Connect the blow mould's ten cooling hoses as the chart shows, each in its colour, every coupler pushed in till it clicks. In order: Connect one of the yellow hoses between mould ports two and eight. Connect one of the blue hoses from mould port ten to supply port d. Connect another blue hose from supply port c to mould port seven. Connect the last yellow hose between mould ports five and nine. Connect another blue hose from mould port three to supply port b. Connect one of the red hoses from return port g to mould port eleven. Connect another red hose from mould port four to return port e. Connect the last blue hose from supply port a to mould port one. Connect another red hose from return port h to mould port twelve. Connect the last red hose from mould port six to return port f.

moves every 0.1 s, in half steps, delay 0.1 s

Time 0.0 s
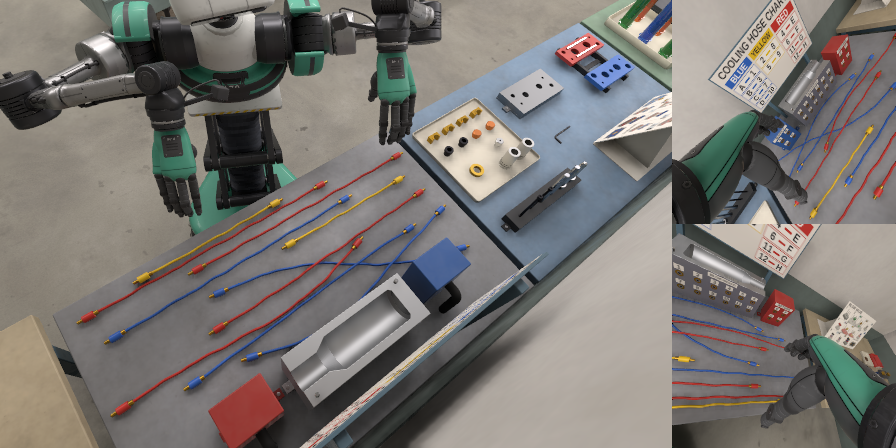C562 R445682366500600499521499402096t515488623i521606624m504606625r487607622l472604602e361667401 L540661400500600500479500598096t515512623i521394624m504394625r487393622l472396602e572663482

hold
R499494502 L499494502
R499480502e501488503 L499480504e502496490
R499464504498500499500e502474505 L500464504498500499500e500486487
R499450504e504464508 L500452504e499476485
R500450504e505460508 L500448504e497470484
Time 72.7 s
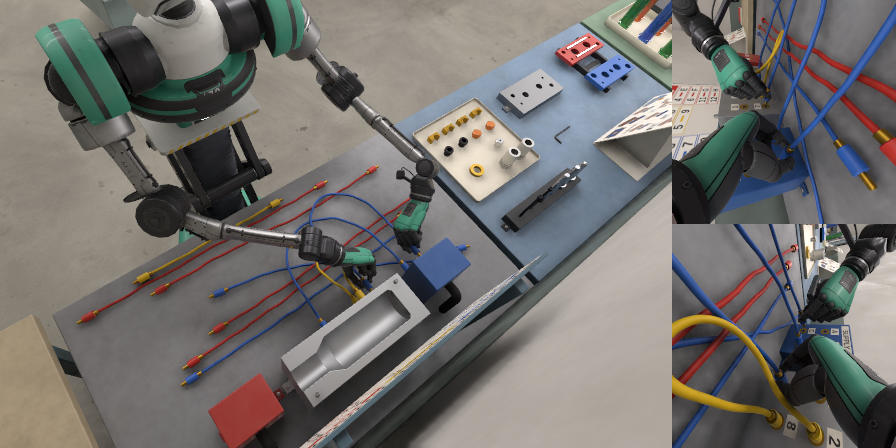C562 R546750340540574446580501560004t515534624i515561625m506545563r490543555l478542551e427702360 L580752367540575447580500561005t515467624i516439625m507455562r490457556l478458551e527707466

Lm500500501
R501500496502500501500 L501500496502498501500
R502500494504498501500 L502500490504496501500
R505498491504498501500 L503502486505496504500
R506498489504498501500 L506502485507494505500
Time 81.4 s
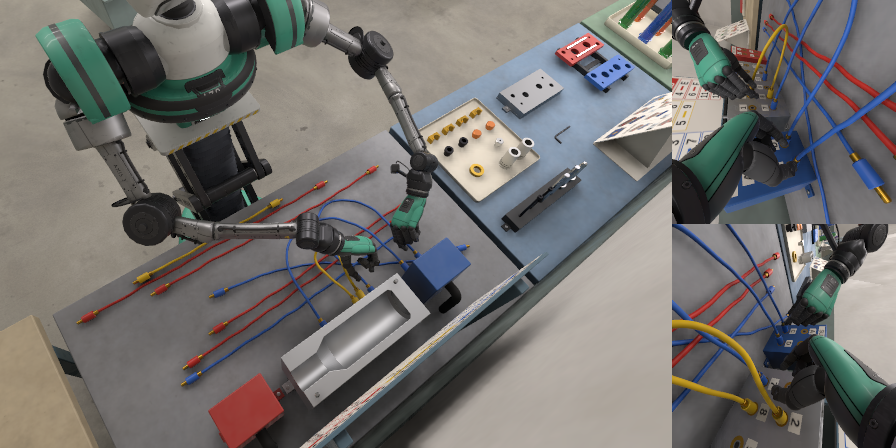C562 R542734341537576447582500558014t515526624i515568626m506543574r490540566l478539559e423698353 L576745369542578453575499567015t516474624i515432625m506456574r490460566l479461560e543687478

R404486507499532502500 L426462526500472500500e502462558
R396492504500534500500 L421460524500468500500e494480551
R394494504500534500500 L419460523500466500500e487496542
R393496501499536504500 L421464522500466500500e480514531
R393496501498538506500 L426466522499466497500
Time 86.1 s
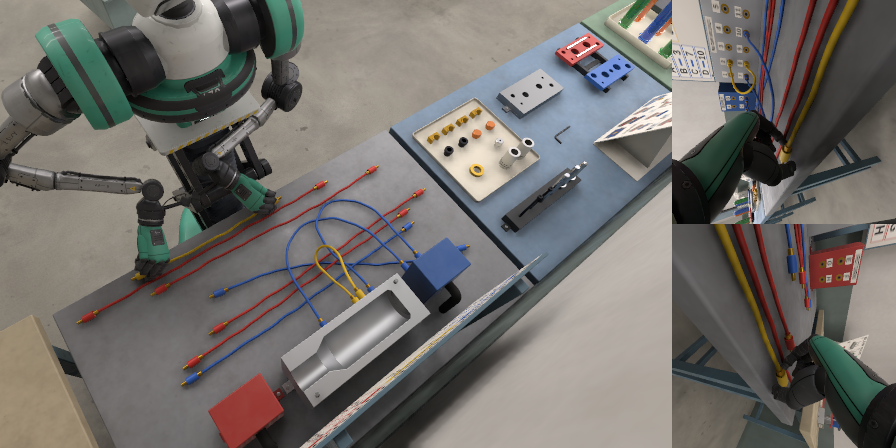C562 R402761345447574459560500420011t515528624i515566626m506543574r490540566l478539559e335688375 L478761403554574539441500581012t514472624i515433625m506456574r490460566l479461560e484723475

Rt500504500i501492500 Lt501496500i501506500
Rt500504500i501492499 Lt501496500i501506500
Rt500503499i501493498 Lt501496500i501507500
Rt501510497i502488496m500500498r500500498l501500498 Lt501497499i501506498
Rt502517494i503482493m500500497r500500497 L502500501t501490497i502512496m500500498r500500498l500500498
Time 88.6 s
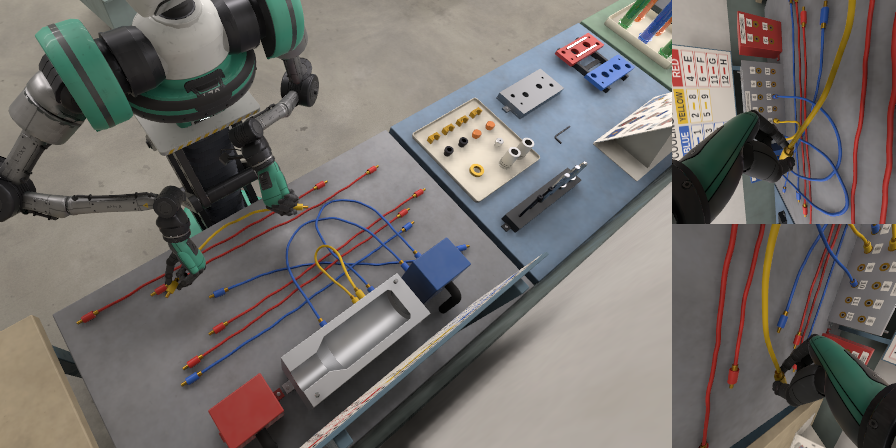C562 R431739330452567443587545480005t516533624i515560626m507545563r490543556l478542551e349693359 L497730381567575501505494600004t515466624i517439626m507455563r490457556l478458551e498720477

R579440459499464487500 L548472434494536500500
R579442459499464487500t502518494i501480492 L546474434494536500500
R578454463501466485500 L542480432495536502500
R575470466502466482500 L538488431497538503500
R573488469506468479500 L533498429497538501500
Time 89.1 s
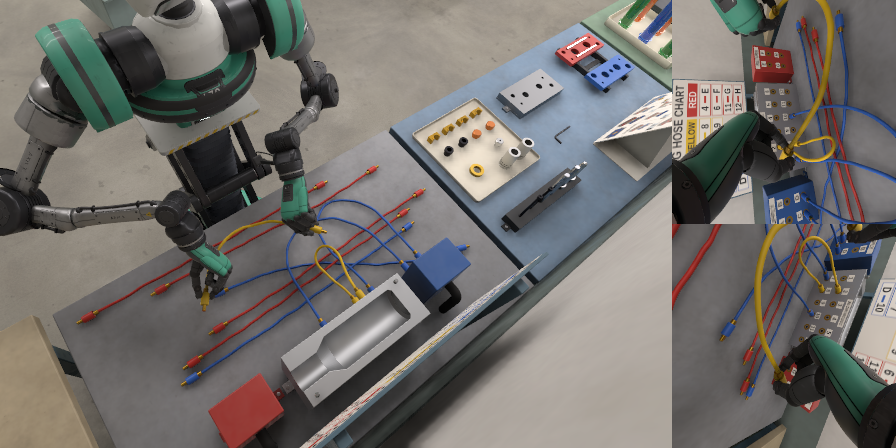C562 R453724320480570431593535509004t515533624i518560626m507545563r490543556l478542551e358693352 L509723362563574477536499593004t515466624i516439626m507455563r490457556l478458551e513716470

R572500473506470477500 L528504429497538501500
R573508476509470476500 L526510429499536502500
R572512478509468476500 L526512429499536502500
R570514477509470476500 L526514429499536502500
R566516477508470477500t504518494 L525520432499536502500
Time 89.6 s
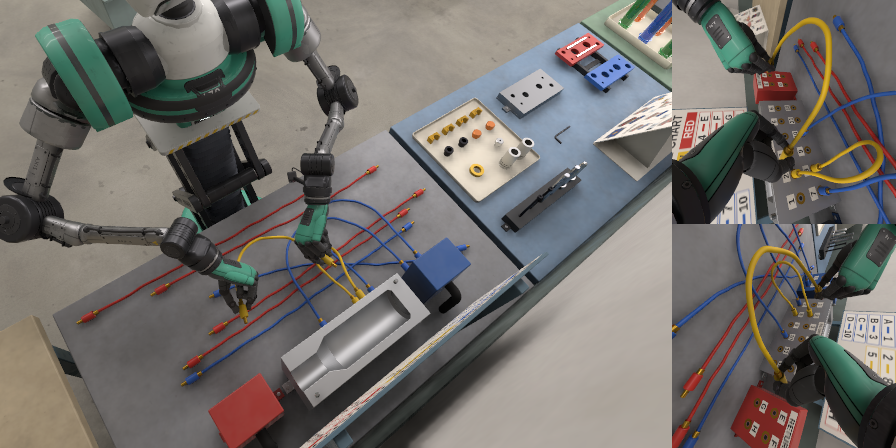C562 R474724313514575435592515537004t515533624i518560626m507545563r490543556l478542551e365695349 L517724343551575457565500576004t515466624i516439626m507455563r490457556l478458551e524709460

R555518478507474481500 L523540443499528502500
R544520478505480487500 L519564456500518500500
R532526482503484492500 L516586469500510500500
R523528483501486496500 L511598481
R516530485501490498500 L509592486
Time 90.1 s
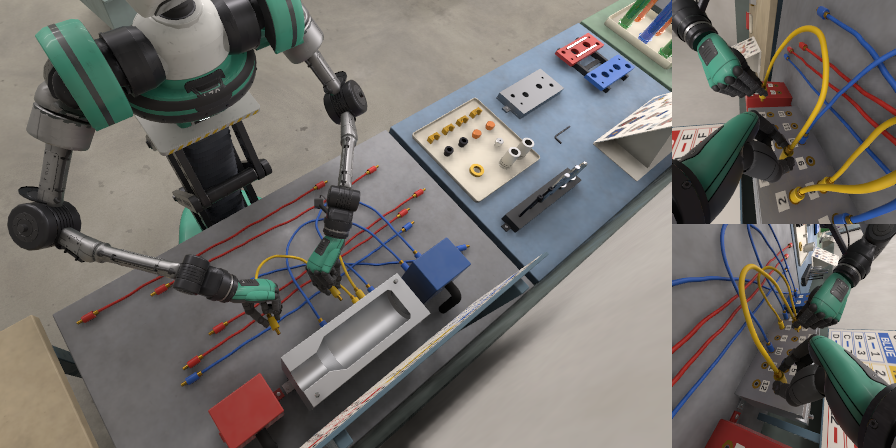C562 R489728307537574444583501556004t516533624i518560626m507545563r490543556l478542551e373696346 L522736329540575447580500561004t515466624i516439626m507455563r490457556l478458551e528704451

R513528483500494500500t503513496i500486495 L509574486t503483494
R509524488t503509498i499491497 L508548490
R505516493 L505526493
R503508499 Lt503486495i502515494
Lt503491498i501509497
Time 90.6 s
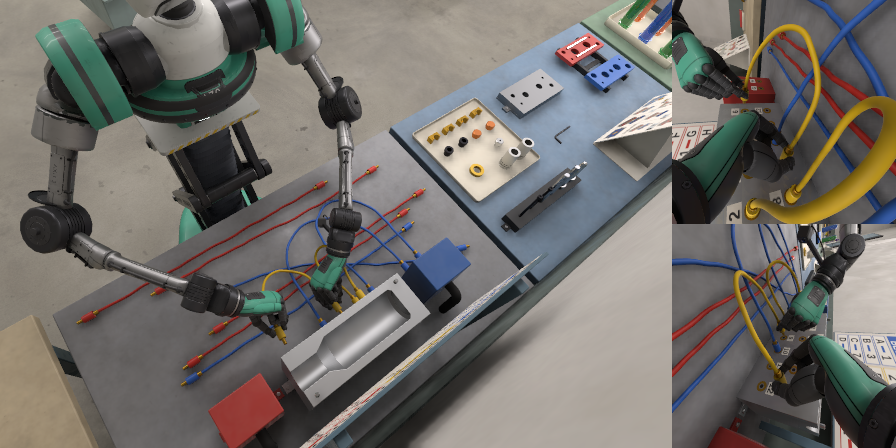C562 R492735304540574446580501560005t517532625i515560626m507545563r490543556l478542551e378697346 L525752326540575447580500560004t515466624i516439626m507455563r490457556l478458551e524706447

Lt502493498i500507498
hold
Lt501491497
Li501507498
L500500500
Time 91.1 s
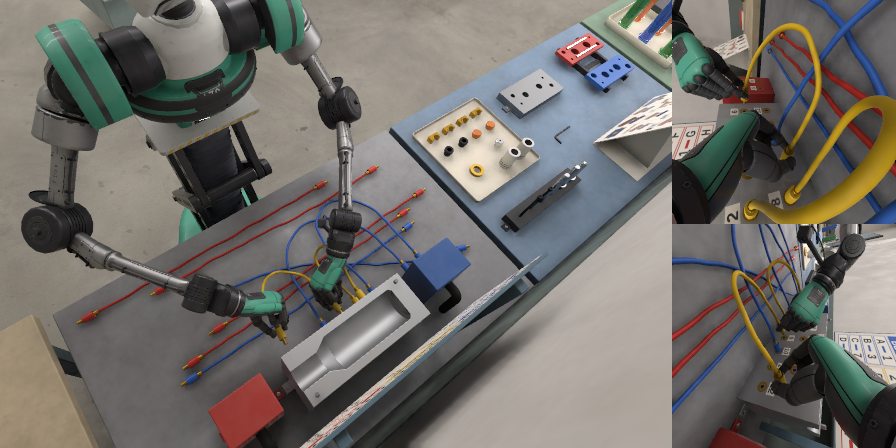C562 R492735304540574446580501560005t517532625i515560626m507545563r490543556l478542551e378698346 L525752326540575447580500560005t516467624i515439626m507455563r490457556l478458551e524706447

Rt500511497
L501500498500502500500
L505498493505508504500
L508496490506514507500
L509496486505512504500t500492498i501508497
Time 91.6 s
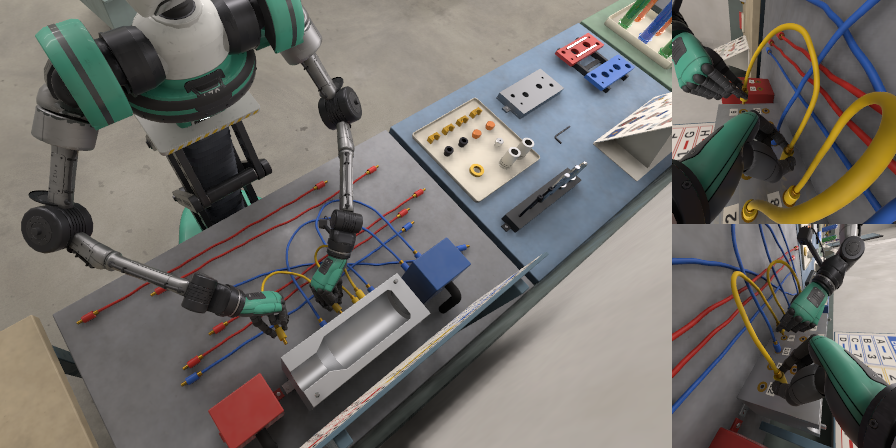C562 R492735304540574446580501560005t516532625i515560626m507545563r490543556l478542551e378698346 L525753325538576447581500558005t516467624i515439626m507455563r490457556l478458551e525705446

L509498486
L506496489501502503500i501508498
R500498500 L505494493
L503498497500500500500
Lt500490497i502510497
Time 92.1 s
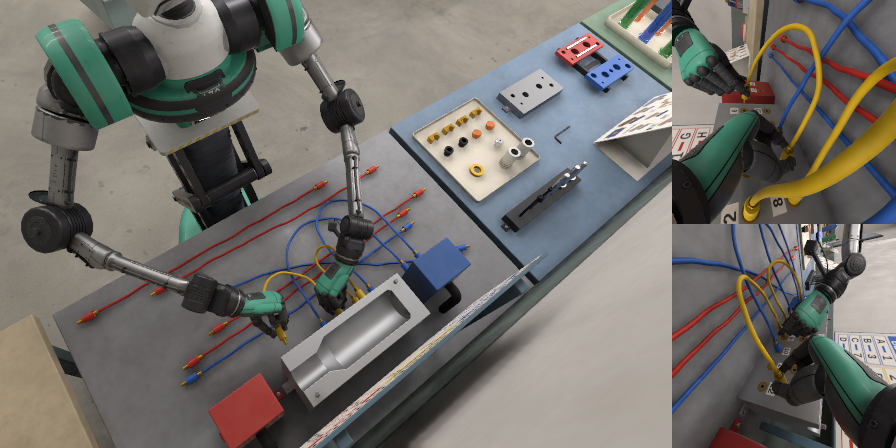C562 R492735304540574446580501560005t516532625i515560626m507545563r490543556l478542551e378698346 L527752322533578447584501554005t516467624i515439626m507455563r490457556l478458551e526702441

Lt499488496i502512496
Lt499486495i502514495
Lt500485495i502515495
L503498499t500484495
Li503516494
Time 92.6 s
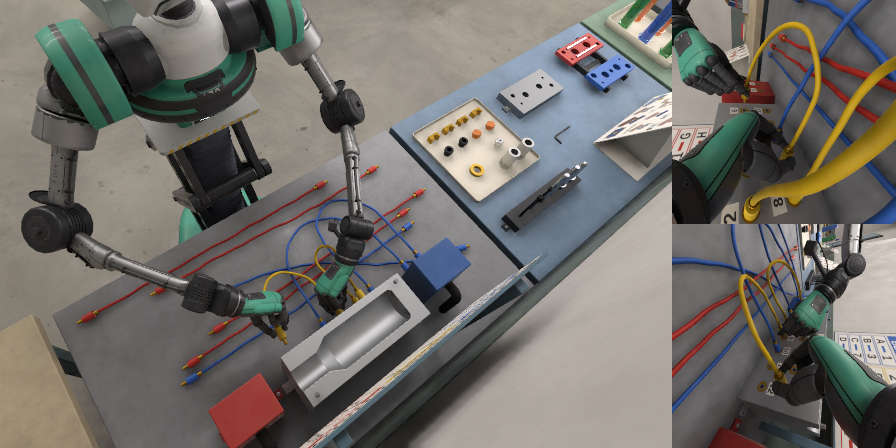C562 R492735304540574446580501560005t516532625i515560626m507545563r490543556l478542551e378698346 L527752322533578447584501554005t516467624i516440625m507455563r490457556l478458551e526702441

Lt500483494i503517494
hold
hold
hold
hold
Rt500510497 Lt501474489i505526488
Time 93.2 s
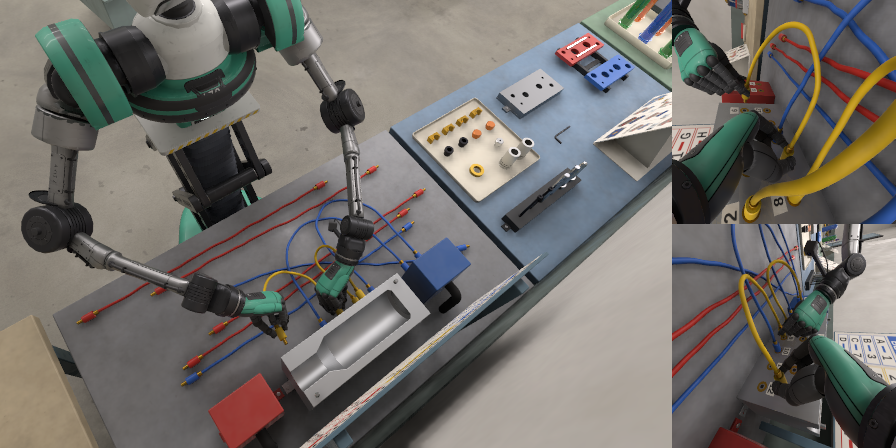C562 R492735304540574446580501560005t516532625i515560626m507545563r490543556l478542551e378698346 L527752322533578447584501554004t516467624i516440625m507455563r490457556l478458551e526702441

L503498497t502467484i506533483
L508498495t502466484
L514496492i507533482
L517496489
L518496485
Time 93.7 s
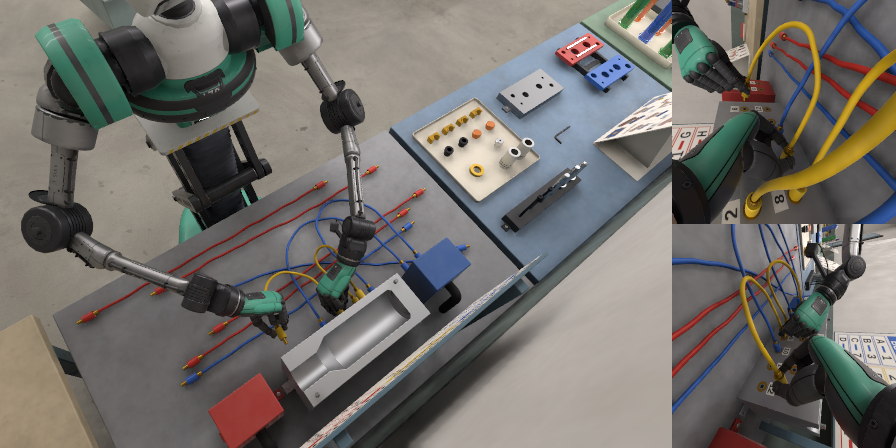C562 R492735304540574446580501560005t516532625i515560626m507545563r490543556l478542551e378698346 L528752322533578447585501553003t516466624i516440625m507455563r490457556l478458551e526702440

L521494484
L525494484
L526496482
L523496485
L522494487t502468484i506535482
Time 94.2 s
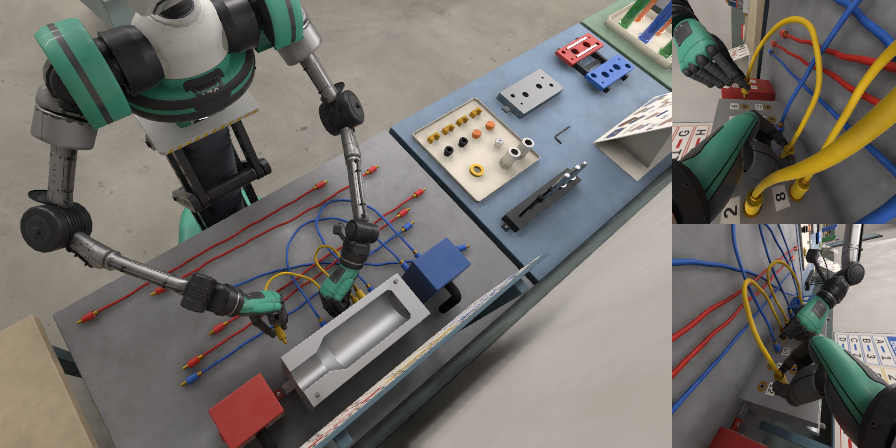C562 R492735304540574446580500560005t516532625i515560626m507545563r490543556l478542551e378698346 L529752320532579447585501553003t518465623i516439625m507455563r490457556l478458551e525701438

L519496488
L512498492
L503500497
L497500501
L493502502
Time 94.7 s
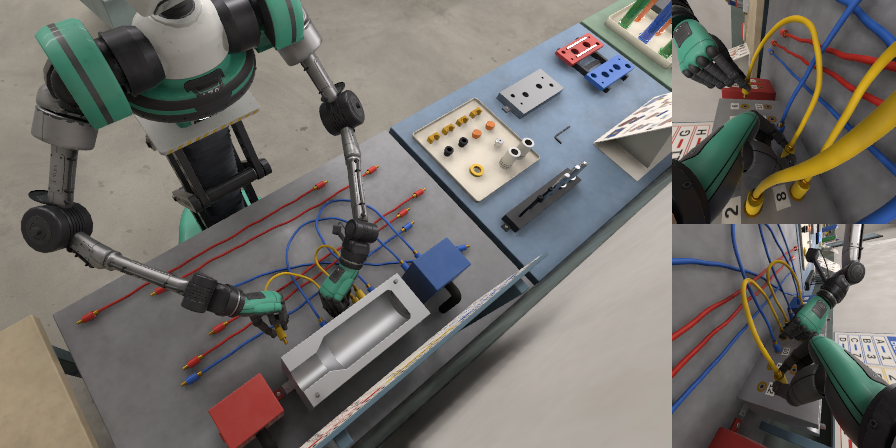C562 R492735304540574446580501560005t516532625i515560626m507545563r490543556l478542551e378698346 L529751320533578447585501553003t518464623i517439626m507455563r490457556l478458551e526701438

L493502502
L495500502
hold
Lt503467484i506534482
hold
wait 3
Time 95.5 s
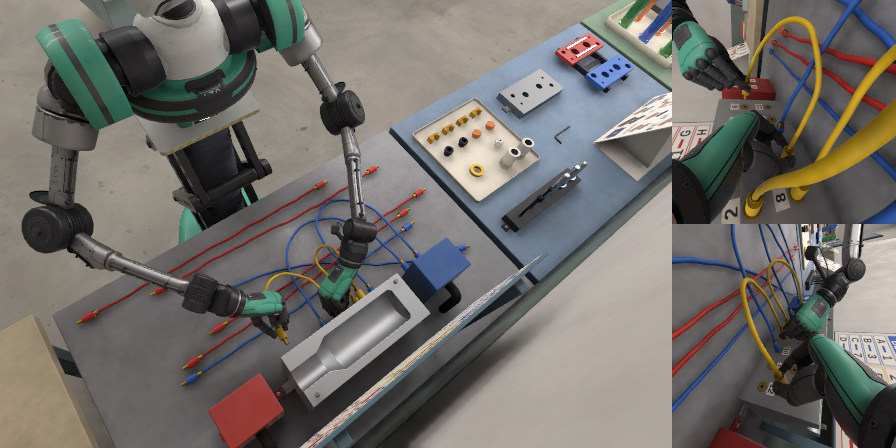C562 R492735304540574446580501560005t516532625i515560626m507545563r490543556l478542551e378698346 L529752320533578447584501554003t517465624i516439625m507455563r490457556l478458551e526702439

Lt502479492i504522491
Lt500496499i500504499
Lt500501500i499499500
Lt499501500i498498500
Lt500501499i499498499
Lt500501499i499498499
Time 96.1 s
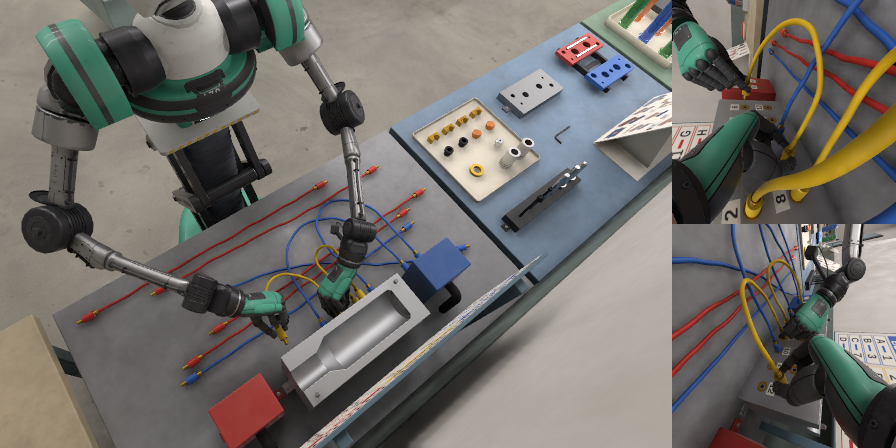C562 R492735304540574446580501560005t516532625i515560626m507545563r490543556l478542551e378698346 L528752320533578447584501554007t517469624i516438626m507455563r490457556l478458551e525702439

Lt500505500i499495500m500501503r500502502l500501502
L500500500t499506500i499496500m500501505r500501504l500501503
Lt498504500m500503506r500503505l501502505
Lm500501506r500501506l500501503
L499496502t499500500m500499504r500500504
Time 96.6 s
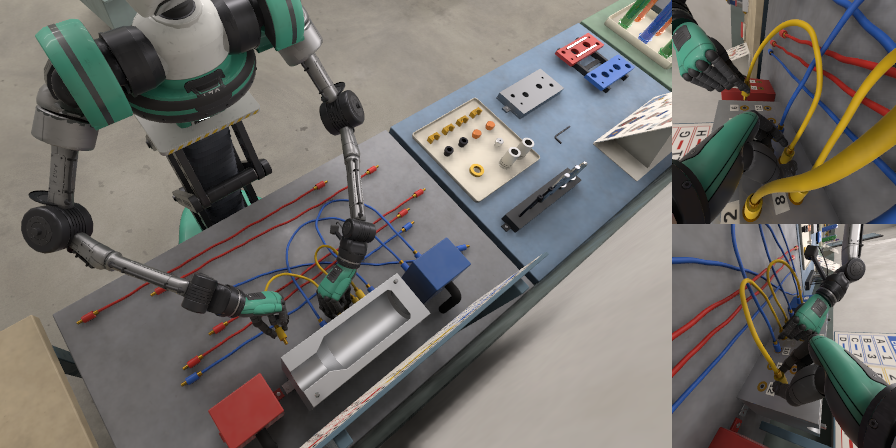C562 R492735304540574446580501560005t516532625i515560626m507545563r490543556l478542551e378698346 L528752320533578447584501554015t516474624i515433625m507457567r490459560l478459554e525702439

L499490504m500499504r500500504l500500502
L495478509
Rt500511497 L488462515
L486450520m500500502r500500501l500500501
L485444522l500500501
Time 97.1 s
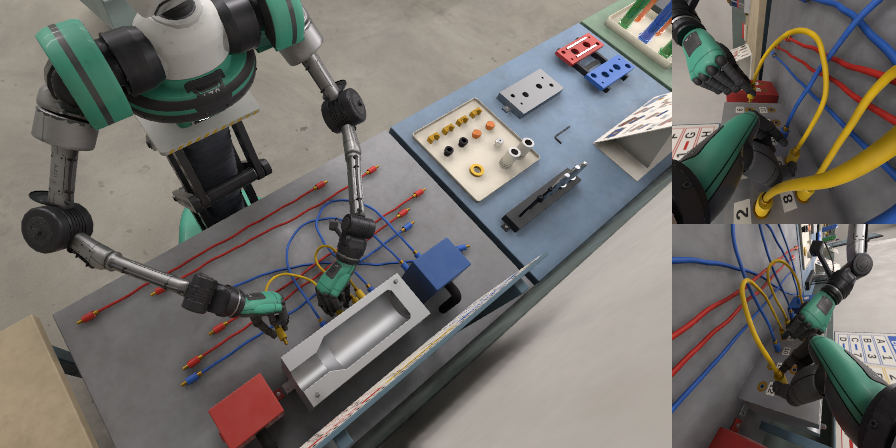C562 R492735304540574446580500560005t515532625i515560626m507545563r490543556l478542551e378698346 L527747322533578447584501554015t515474624i515433625m507457573r490460565l478460558e527702442

R503498503 L488444526
R511498506 L496446533
R522498510 L508452541l501501501
R535498515 L524464551
R542498518 L535474556
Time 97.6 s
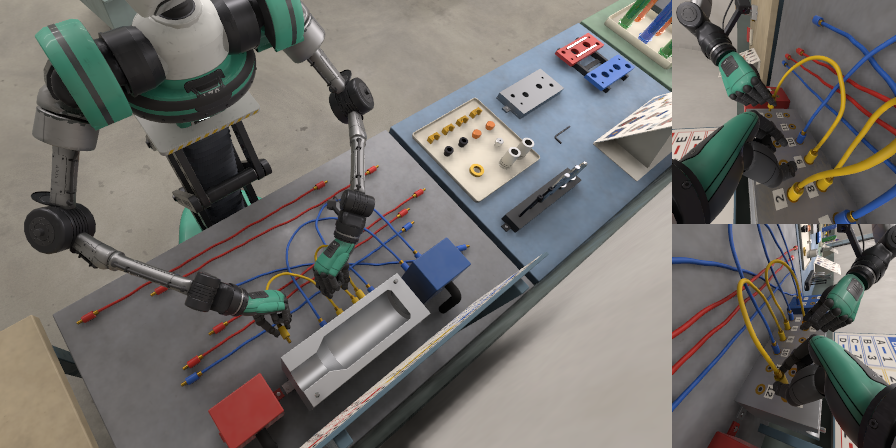C562 R494735305540574446580500560005t514532624i515560626m507545563r490543556l478542551e380698346 L525733330533578447584501554015t515474624i515433625m507457574r490460566l478460559e532700450

R543498516 L539484551
R536500513 L534492540
R525502507 L522498527
R514500503 L512500515
R506500502
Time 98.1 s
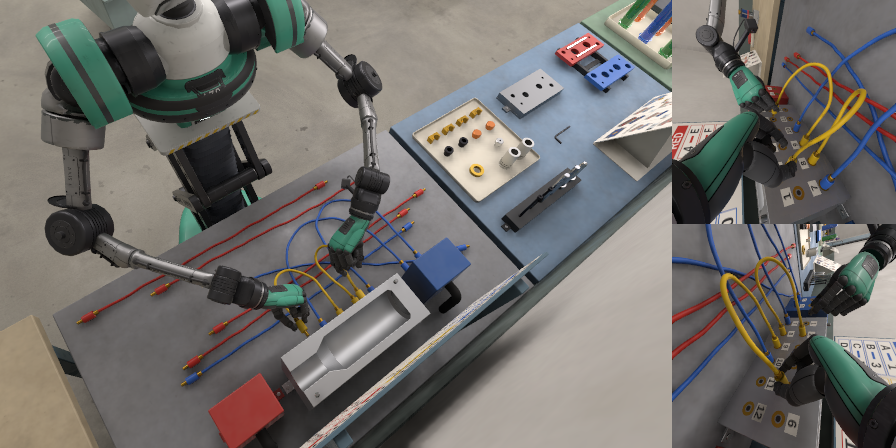C562 R504735309540574446580501560005t514532624i515560626m507545563r490543556l478542551e388700346 L534729342533578447584501554015t515474624i515433625m507457574r490460566l479461559e537697461

L502498501
hold
Rt503510497
R501500498502500501500
R505498493505502504500 L500500500
R508496490509504505500
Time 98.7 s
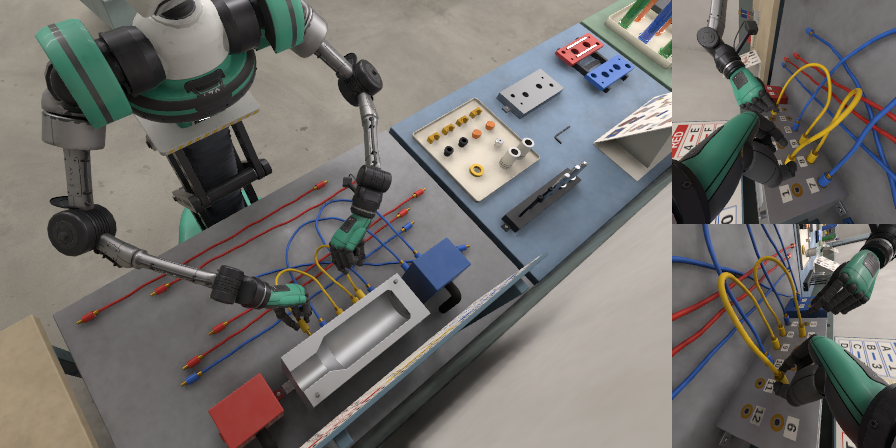C562 R505735309540575447580500560005t514532624i515560626m507545563r490543556l478542551e389700346 L534729342533578447584501554015t515474624i515433625m507457574r490460566l479461559e537697462

R510496489
R508498490
R505496491
R502496494t503512497
R501496496
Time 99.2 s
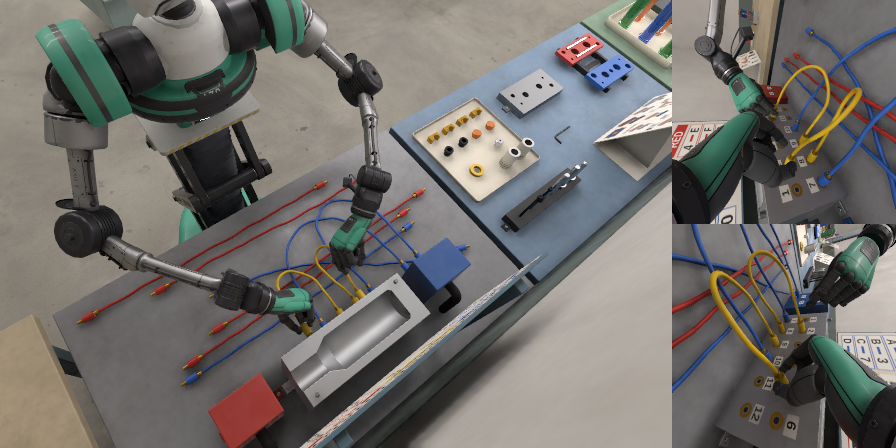C562 R507735306537578449581500559005t515532624i515560626m507545563r490543556l478542551e393699345 L534729342533578447584501554015t515474624i515433625m507457574r490460566l479461559e537697462

R501498496t503513496i502489496
Rt502515495i502486495
Rt502516495i502485495
Rt502517494i502484495
Rt504526489i505474489m500500501
